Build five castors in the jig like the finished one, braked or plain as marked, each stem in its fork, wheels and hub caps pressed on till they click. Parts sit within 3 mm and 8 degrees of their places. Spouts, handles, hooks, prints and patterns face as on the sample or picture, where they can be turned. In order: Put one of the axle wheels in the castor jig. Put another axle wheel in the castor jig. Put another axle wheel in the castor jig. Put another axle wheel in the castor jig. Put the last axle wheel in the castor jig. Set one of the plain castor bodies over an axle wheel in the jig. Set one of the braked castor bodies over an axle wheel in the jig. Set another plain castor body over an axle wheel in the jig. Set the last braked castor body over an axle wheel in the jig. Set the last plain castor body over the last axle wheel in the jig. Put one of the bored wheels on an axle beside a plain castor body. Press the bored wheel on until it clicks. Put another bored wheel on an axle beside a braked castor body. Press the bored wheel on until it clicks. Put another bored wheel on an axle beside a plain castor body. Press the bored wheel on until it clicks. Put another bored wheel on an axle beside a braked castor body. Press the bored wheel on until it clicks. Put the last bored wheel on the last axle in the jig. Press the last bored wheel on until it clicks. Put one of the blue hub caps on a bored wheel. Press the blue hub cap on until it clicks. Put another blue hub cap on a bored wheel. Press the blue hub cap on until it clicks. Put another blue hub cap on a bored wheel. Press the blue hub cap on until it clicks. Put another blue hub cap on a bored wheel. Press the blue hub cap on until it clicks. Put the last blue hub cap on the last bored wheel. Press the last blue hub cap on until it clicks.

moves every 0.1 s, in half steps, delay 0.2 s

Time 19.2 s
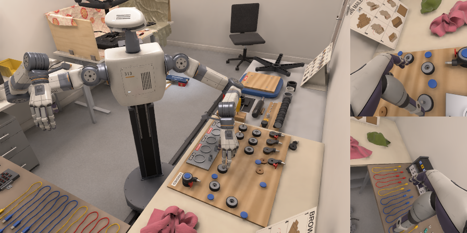C535 R371634447500600500525500403096t515488623i521606624m504606625r487607622l472604602e304632503 L540705457491600499492500600096t515512623i523394624m506394625r490460566l479461560e568673558

L508504527500506489500
L505502519502506493500
L502500512500504496500
L500500506
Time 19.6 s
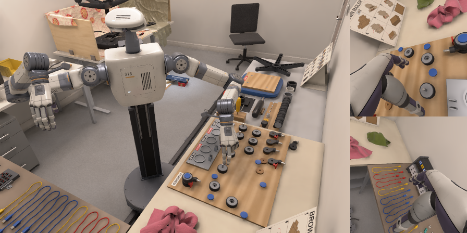C535 R371634447500600500525500403096t515488623i521606624m504606625r487607622l472604602e304632504 L543706464499600500497500600096t515512623i523394624m506394625r490460566l479461560e570669565

hold
hold
hold
L502506499500504500500t500489501i501515501m500512500
L502514499500510500500
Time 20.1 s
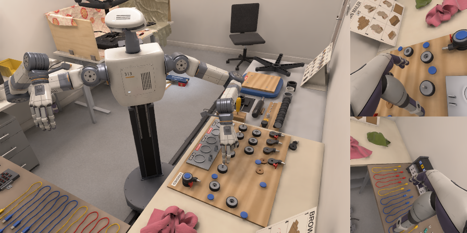C535 R371634447500600500525500403096t515488623i521606624m504606625r487607622l472604602e304632504 L543706465500600500498500600096t515512623i523394624m506394625r490460566l479461560e571667567

L502526499500518500500t500486501i500513500m500512500
L499534498500524500500t500488500i500509500m500512500
L499540498500528500500t500494500i500505500m500510500
L501540497501530502500t500495500i500504500m500505500
